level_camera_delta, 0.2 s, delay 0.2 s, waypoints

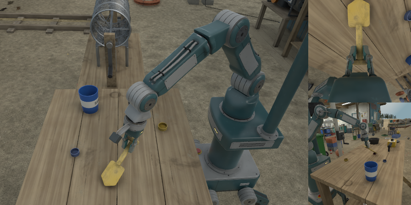R -45 629 541, -19 98 -8, -85 -12 51, 15. Base. Camera 729, 4 63 78, 100 -6 0

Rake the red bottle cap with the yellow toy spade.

R530500570502495497485 B500500500
